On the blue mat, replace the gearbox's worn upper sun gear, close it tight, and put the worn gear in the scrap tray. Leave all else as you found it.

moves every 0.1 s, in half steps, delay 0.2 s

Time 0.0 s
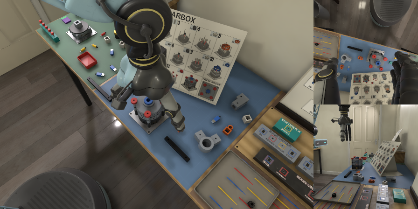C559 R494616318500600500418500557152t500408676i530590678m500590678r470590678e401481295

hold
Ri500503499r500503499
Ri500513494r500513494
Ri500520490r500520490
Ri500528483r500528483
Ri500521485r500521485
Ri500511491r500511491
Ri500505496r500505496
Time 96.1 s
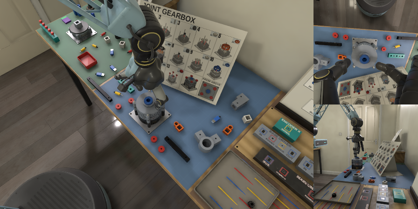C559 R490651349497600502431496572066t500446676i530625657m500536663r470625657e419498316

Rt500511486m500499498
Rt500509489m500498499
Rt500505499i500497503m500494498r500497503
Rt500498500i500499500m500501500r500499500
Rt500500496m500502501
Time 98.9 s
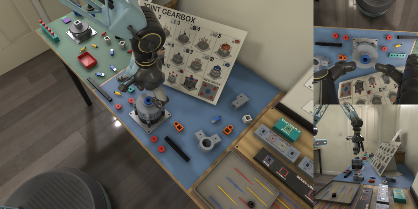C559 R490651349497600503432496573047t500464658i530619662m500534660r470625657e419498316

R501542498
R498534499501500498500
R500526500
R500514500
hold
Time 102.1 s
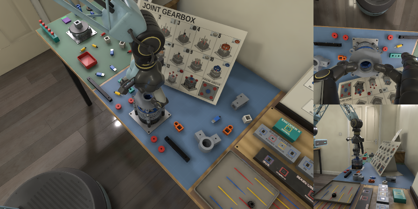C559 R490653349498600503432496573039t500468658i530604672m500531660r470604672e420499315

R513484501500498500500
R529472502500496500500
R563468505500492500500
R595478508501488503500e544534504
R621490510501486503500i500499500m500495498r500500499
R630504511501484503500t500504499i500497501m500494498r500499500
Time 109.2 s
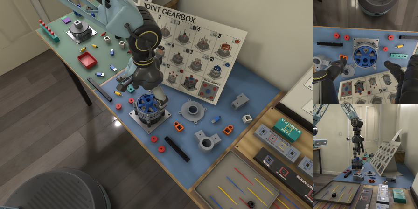C559 R490652349500600500432500573109t500433676i530622659m500565678r470623659e418498317

R500544500
R502542501e515522521
R500534500e512520519
R499526502e510514511
Re508506503
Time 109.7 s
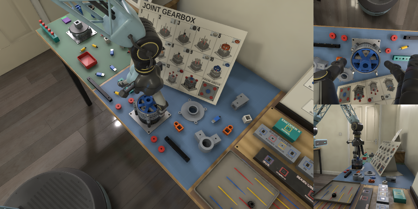C559 R490660349500600500432500573109t500433676i530622659m500565678r470623659e422502320

hold
R500500500
hold
Rt500505500i500502498m500498500r500502498
Rt500508500m500494500
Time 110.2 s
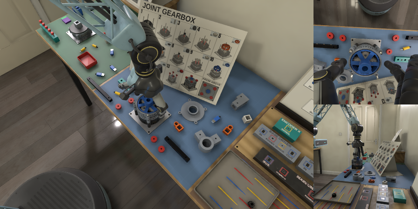C559 R490663350500600500432500573109t500433676i530622659m500565678r470623659e423504322

Rt500511500m500491500
Rt500510500i500503497m500489500
Rt500495500m500495500
Rt500494500m500499500
Rt500501500i500502498m500491500r500501499
Rt500513500i500499501m500479499r500497502
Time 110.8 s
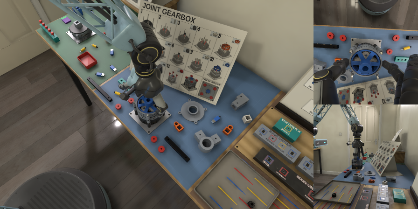C559 R490663349500600500432500573092t500441676i530621660m500556678r470622659e423504321

Rt500519499i500495504m500472496r500494505
Ri500493505r500492506
Rt500518499i500492506m500473496r500494504
Ri500492505r500496503
Ri500492505r500499500
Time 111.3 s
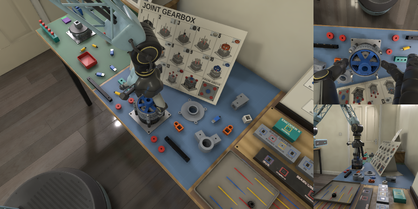C559 R490663350500600500432500573089t500440676i530615665m500552678r470614666e423504322

Ri500493504r500501499
Ri500493504
R500498500i500493504r500495503
R500490500
R500480500
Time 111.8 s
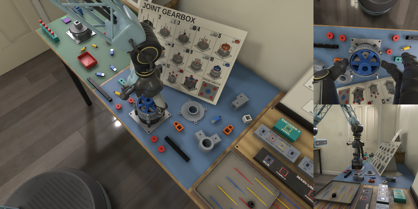C559 R490663350500600500432500573089t500440676i530604672m500552678r470608670e423504321

R500472500
R500468500
R500468500
R500470500
R500472500
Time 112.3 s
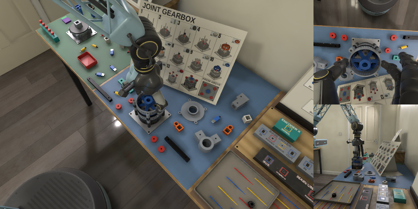C559 R490658350500600500432500573089t500440676i530599675m500552678r470603673e421501320

R500476500
R500486500
hold
hold
hold
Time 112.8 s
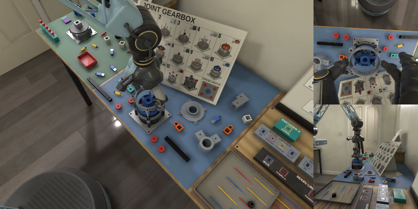C559 R490651350500600500432500573089t500440676i530599675m500552678r470603673e418498318

R509478494500498500500
R524460489500496500500
R563462478500488500500
R600482476497482501500
R629498494499482502500
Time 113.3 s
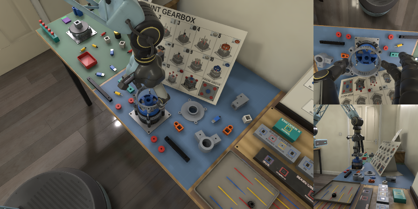C559 R491649349500600500431500572089t500440676i530599675m500552678r470603673e417496316

R636506520500484500500e580572515
R623530533500488500500
R605562536498490499500
R573586523499494497500
R542594512
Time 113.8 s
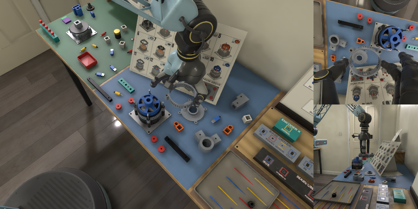C559 R522647349499600499421500561089t500440676i530599675m500552678r470603673e435511317

R516586508502498497500
R507574504
R503554502
R500538500
R499518502
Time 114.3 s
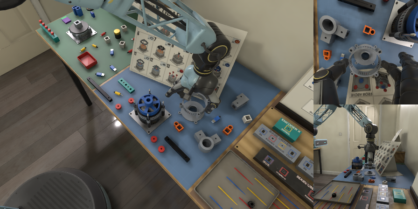C559 R533667353499600499419500559089t500440676i530599675m500552678r470603673e448529321

hold
hold
hold
hold
hold
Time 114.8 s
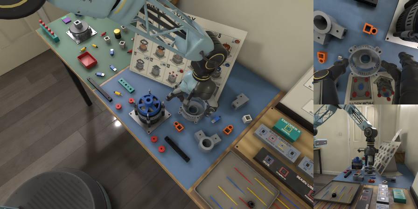C559 R534674353500600499419500559089t500440676i530599675m500552678r470603673e450532321

R499502502
R498506503
R498508503e498506511
R499508502
R500508500
R501510498
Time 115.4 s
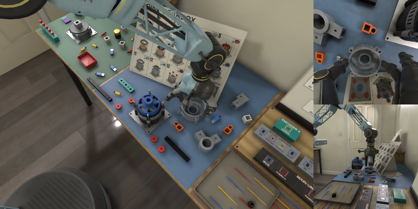C559 R533675354500600499419500559089t500440676i530599675m500552678r470603673e450532322

R501510498
R500510500
R500508500
R498510499
R498510499
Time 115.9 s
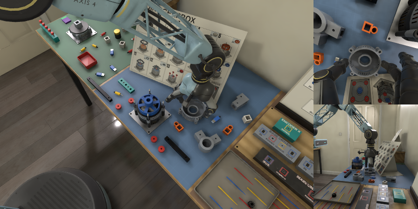C559 R533677353500600499419500559089t500440676i530599675m500552678r470603673e450534323

R498510499
hold
hold
Rt500513500i500499500m500480498r500499500
Rt500504500m500493500
Rt500499500i500501500m500500501r500501500
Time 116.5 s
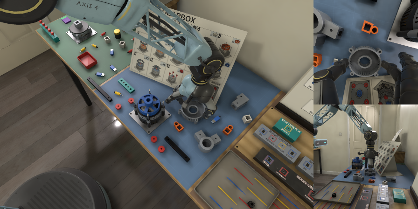C559 R533679353500600499419500559089t500440676i530599675m500552678r470602673e451535323

Ri500501500m500501500
Rt500499500
Rm500501500
Rt500497500m500502500r500500499
Rt500493500i500508495m500509500r500505496
Rt500491500i500514491m500510500r500509494
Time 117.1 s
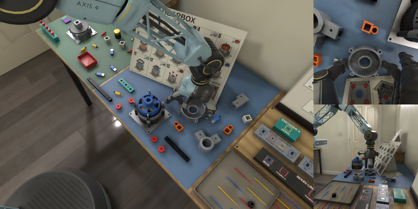C559 R533679353500600499419500559094t500438676i530599675m500555678r470603673e451535323

Rt500495500i500519487r500514490
Rt500499500i500515489r500514490
Rt500502500i500511491r500512490
Ri500507494r500508493
R500498500
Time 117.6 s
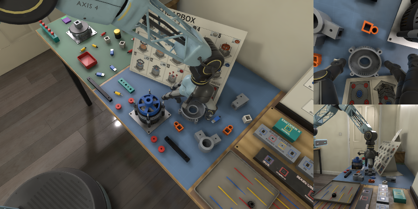C559 R533679353500600499419500559110t500432676i530619662m500565678r470618662e451535323

Rr500503498
R500498500
R500496500i500501499
R500486500
R500474500
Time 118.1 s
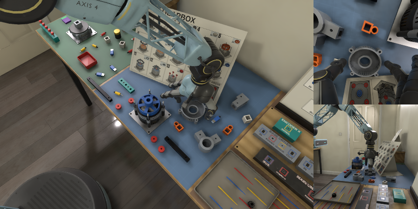C559 R533679353500600499419500559109t500433676i530624657m500565678r470625657e451535323

R500470500
R500474500
R500486500
hold
hold
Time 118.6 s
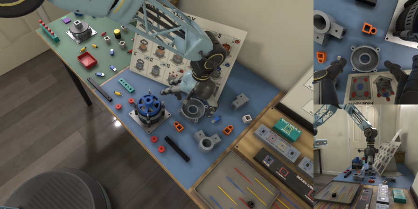C559 R533673353500600499419500559109t500433676i530625657m500565678r470625657e449532322

R500488500t500502500m500499500
R500472500t500505500m500495500
R496452500t500509500m500492500
R491442499500502500500t500511500m500490500
R484428499m500489500
R472420499500504500500t500506500m500488499
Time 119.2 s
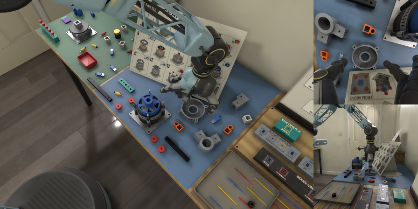C559 R533668353500600499419500559101t500437676i530625657m500561678r470625657e447528321

R453422496500506500500t500505500m500488494e447436495
R435432494499508502500t500506500m500489489
R421452495499510502500t500507498m500490485
R415470492499512502500t500509493m500494491
R415488491499510502500t500511488m500496493
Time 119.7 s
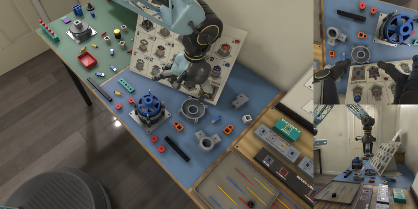C559 R525651353501600500421501561075t500446676i530625657m500544674r470625657e436513319

R419496494499510502500t500511485m500497497
R426504493499510502500t500510491m500499499
R433506493502508501500t500505501i500497503m500494498r500498502
R444510495502506501500t500497502i500500501m500499499r500500499
R453512496499506502500t500498496
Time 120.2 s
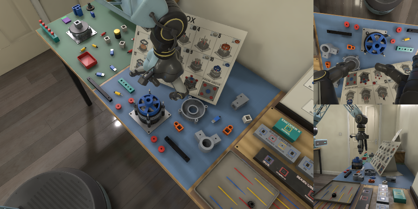C559 R503646351501600499428501569047t500463661i530625657m500534661r470625657e422501317

R462516497499506502500t500501494i500501499r500501499
R472518499t500501500i500499501m500496498r500502498
R483518497t500498502i500502498m500501500r500504496
R491516499t500500501i500502498m500499500
R496510500t500501498m500502501r500503497
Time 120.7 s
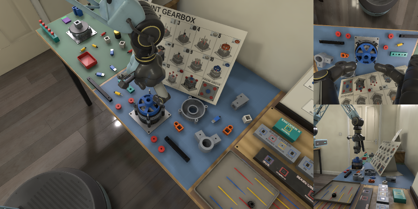C559 R491650350500600500431500573044t500464658i530623659m500532659r470621660e417497317

R498504499500502500500i500503497r500503497
Rr500503497
Rr500503497
Rr500503497
Rr500506494
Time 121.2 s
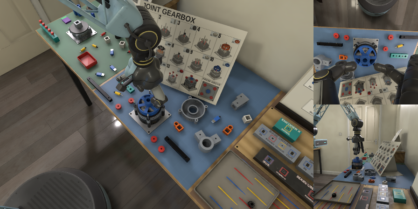C559 R490652350500600500432500573044t500465658i530622659m500532660r470619662e418498318

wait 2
R500514500e505508510
R500530500e512514515
R500540500e519520515
R503538499e519520512
R501530498
R500524500
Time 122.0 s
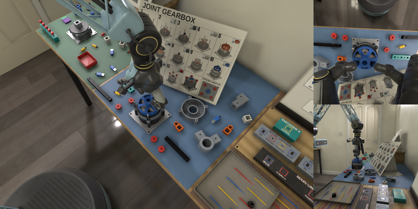C559 R490657350500600500432500573044t500465658i530622659m500532660r470619662e420501320

hold
hold
hold
hold
Ri500503498m500499501
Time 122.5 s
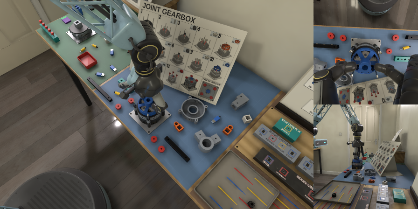C559 R490662350500600500432500573044t500465658i530622659m500532660r470619662e423503321

Rt500503500m500495501
Rt500507500m500492500
Rt500510500m500489500
Rt500511500m500494500
Rt500503500m500495500
Rt500498499i500499501m500496498
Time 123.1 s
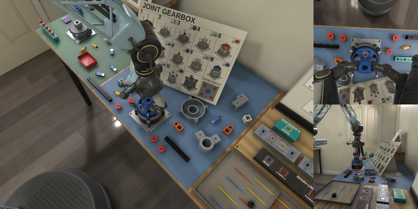C559 R490662350500600500432500573032t500470658i530624657m500525660r470619662e422503321

Rt500501497i500494505m500491495r500502498
R500502500t500505496i500493506m500487493r500498501
Ri500492506r500495504
Rt500508497i500492506m500488495r500495504
Ri500492506r500497502
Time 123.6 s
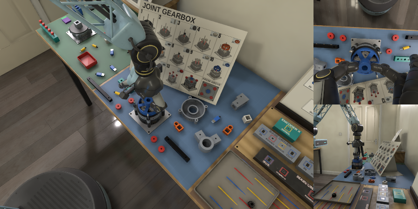C559 R490662350500600500432500573027t500471657i530619662m500521659r470614666e423503321

Ri500492505r500498502
Ri500492505m500488495r500498501
Ri500492505r500498501
R500498500i500492505
R500488500i500492504
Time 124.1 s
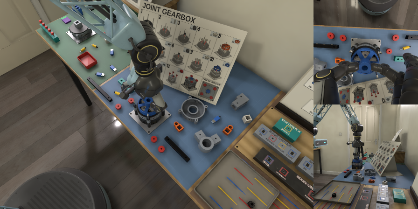C559 R490662350500600500432500573026t500472657i530607670m500521659r470608670e423503321

R500476500i500493504
R500468500i500494503
R500466500
R500468500
R500472500
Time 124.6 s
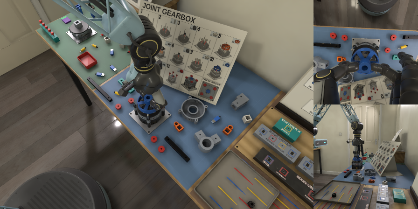C559 R490657350500600500432500573026t500472657i530596676m500521660r470603674e421501320

R500482500
hold
hold
R512486500500498500500
R529470502500496500500
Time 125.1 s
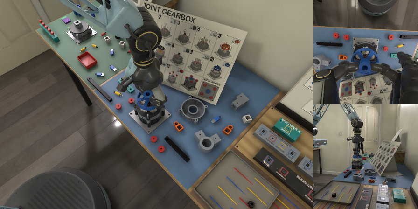C559 R490653350500600500432500573026t500472657i530595676m500521660r470603674e418498318

R563468505499492502500
R593478509499488502500
R620492512498484499500e562550511
R627504512498484499500e570564513
R618526511498484499500e576576515
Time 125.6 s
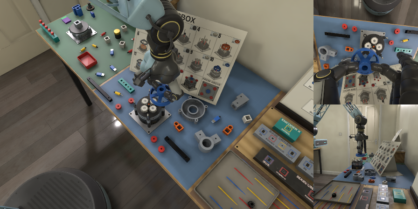C559 R505647351499600499427500569026t500472657i530595676m500521660r470603674e423501317

R602550510500486500500
R574568507501490498500
R547576504
R525570502500498496500
R511560502
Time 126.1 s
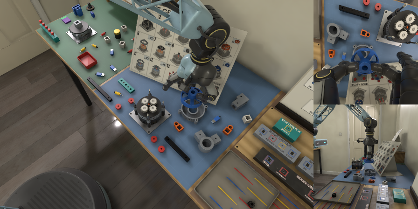C559 R531657353499600498420500559026t500472657i530595676m500521660r470603674e441520320

R503546502
R500532500
R500518500
hold
hold
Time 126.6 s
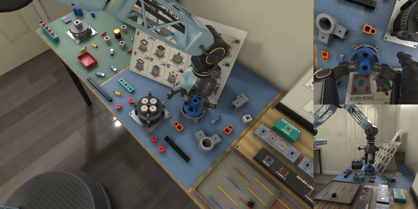C559 R533670353500600498419501559026t500472657i530595676m500521660r470603674e448530322

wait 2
R499500502500498500500
R499504502
R499508502
R498510499
R498510499
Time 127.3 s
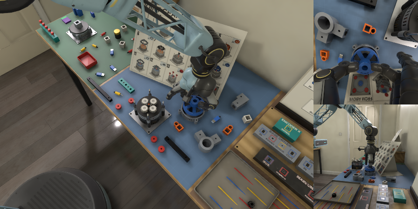C559 R533671354501600498419502558026t500472657i530595676m500521660r470603674e448530322

R498510499
R500512500
R500512500
R500512500
R500512500
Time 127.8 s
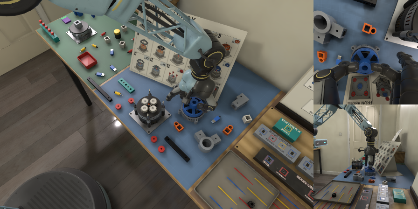C559 R533674353501600498419502558026t500472657i530595676m500521660r470603674e449532323

R500512500
R500510500
R500510500
R498510499
R498510499
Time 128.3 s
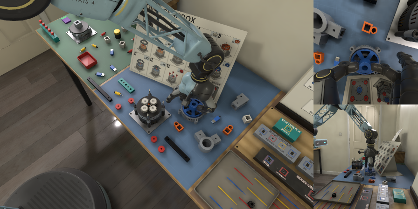C559 R533677354501600498419502558026t500472657i530595676m500521660r470603674e450534323

hold
hold
Rt500506498m500491497r500504498
Rt500502499m500497499r500502499
R500500500t500499500m500499500r500499500
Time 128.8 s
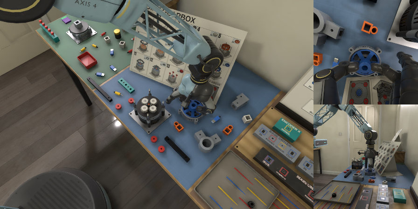C559 R533679353501600498419502558026t500472657i530595676m500521659r470603674e450535323

Rm500501500r500498501
Rt500499500
Rt500499500m500501500r500497502
Rt500497500i500504498m500504500r500501500
Rt500493501i500512494m500509500r500509494
Rt500492501i500517491m500510500r500515490
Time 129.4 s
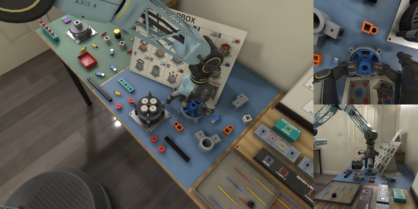C559 R533679353501600498419502558030t500470658i530595676m500523660r470603673e450535323

Rt500496500i500519488m500506500r500511492
Rt500499500i500516488r500515488
Rt500501500i500511491
R500498500i500507494r500511491
Rt500501500i500504496e497500505
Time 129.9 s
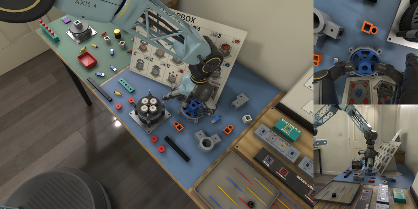C559 R533679353501600498419502558046t500463658i530617664m500533660r470612667e450535323

R500496500r500507494
R500486500
R500474500i500501499r500505496
R500470500r500504496
R500476500
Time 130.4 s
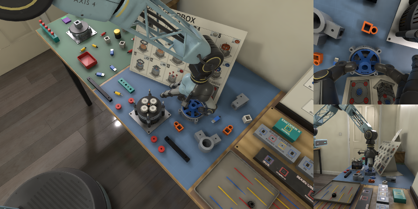C559 R533678353501600498419502558045t500464658i530624657m500533660r470621660e450534324

R500488500
R500496500
hold
hold
R500476500t500502500m500496500
R497448501t500505500m500493500
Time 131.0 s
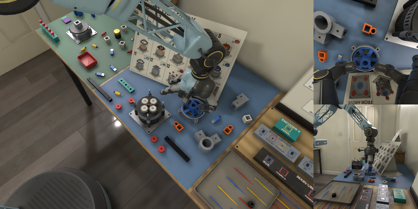C559 R533673353501600498419502558045t500464658i530624657m500533660r470625657e448531323

R487412499502502501500t500508500m500490500
R469396497502504501500t500506500m500495500e453428485
R433402493502510504500t500504500m500495500e434412484
R395424490504514505500t500503500m500497500e424408482
R374458486503516507500t500503500m500497500
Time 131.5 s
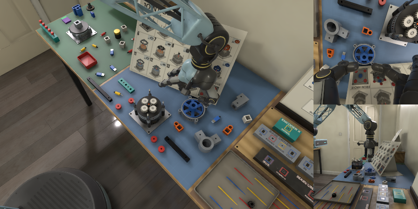C559 R530657353501600499420501559030t500471658i530624657m500524660r470625657e442521320

R370486484505516508500t500504500
R380508488505516508500t500501500
R399518488504514505500t500501499i500499501m500496499r500498502
R427534492502508504500i500501500m500499500r500500501
R456546496501504503500t500501499m500499499
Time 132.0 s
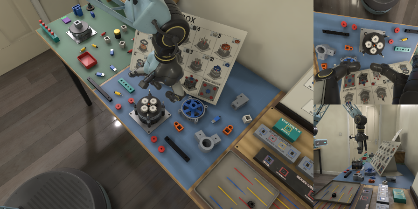C559 R501648350497600504428495570023t500474658i530624657m500521660r470625657e424501315

R481546497500502504500t500502500m500502500
R494534498
R500518500m500501501r500501499
R500508500
hold
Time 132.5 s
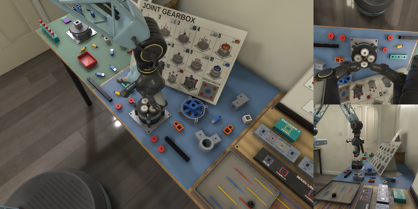C559 R490657349495600505432493573021t500476658i530625657m500520659r470624658e424501315

hold
hold
hold
R500516500
R502532501
R503538499
